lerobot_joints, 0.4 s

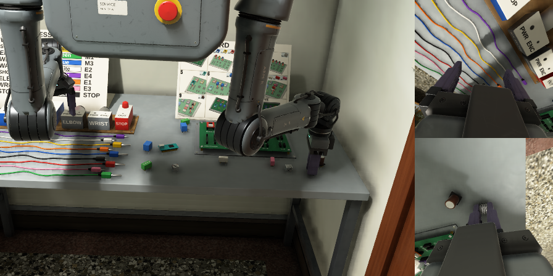R joints -9 -9 43 102 12 -89 41, 256 -475 20, 0 0 -100, -99 12 0, 17. L joints -7 0 10 110 7 -103 23, 380 320 102, 0 0 -100, 64 -77 0, 94. Torso joints 519. Base. Camera -847 -104 696, 88 -4 -47, -1 -100 5
{"right_j1.pos": -9.3, "right_j2.pos": -8.8, "right_j3.pos": 43.0, "right_j4.pos": 102.1, "right_j5.pos": 12.0, "right_j6.pos": -89.4, "right_j7.pos": 41.0, "right_grip.pos": 18, "left_j1.pos": -7.2, "left_j2.pos": 0.3, "left_j3.pos": 9.6, "left_j4.pos": 109.9, "left_j5.pos": 7.2, "left_j6.pos": -103.0, "left_j7.pos": 23.2, "left_grip.pos": 100, "t1.pos": 518.5, "forward.pos": 0.0, "left.pos": 0.0, "turn_left.pos": 0.0}

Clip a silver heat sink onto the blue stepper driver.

{"right_j1.pos": -10.4, "right_j2.pos": -7.3, "right_j3.pos": 38.5, "right_j4.pos": 106.6, "right_j5.pos": 10.4, "right_j6.pos": -94.2, "right_j7.pos": 40.2, "right_grip.pos": 9, "left_j1.pos": -7.2, "left_j2.pos": 0.3, "left_j3.pos": 9.6, "left_j4.pos": 109.9, "left_j5.pos": 7.2, "left_j6.pos": -103.0, "left_j7.pos": 23.2, "left_grip.pos": 100, "t1.pos": 518.5, "forward.pos": 0.0, "left.pos": 0.1, "turn_left.pos": 0.0}
